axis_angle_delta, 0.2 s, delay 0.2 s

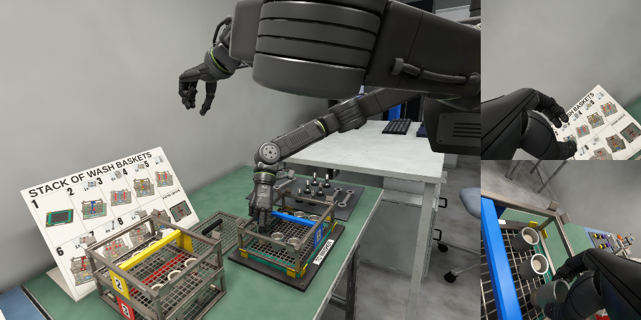R 470 169 82, 14 9 -99, -50 87 0, 26, tips 12 18 104, 21 56 105, 5 58 105, -9 35 47, -18 35 43. L 560 280 429, 37 0 -93, -93 0 -37, 26, tips 13 -20 104, 20 -58 105, 6 -59 105, -9 -34 56, -18 -33 50. Base. Camera 97 729 502, 58 -75 -31, -80 -59 -8

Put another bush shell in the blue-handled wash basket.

right position: 0.0 0.0 -2.4; rotation: -0.92 0.34 -0.18 0.6; gripper: 1.1; thumb: 0.2 1.6 -0.4; index: -0.2 -0.9 -0.2; middle: -0.1 -0.6 -0.2; ring: 0.0 0.0 0.0; little: 0.0 0.0 0.0
left position: 0.0 0.0 0.0; thumb: 0.0 0.0 0.0; index: 0.0 0.0 0.0; middle: -0.1 0.0 0.0; ring: 0.0 0.0 0.0; little: 0.0 0.0 0.0
base: 0.0 0.0 0.0
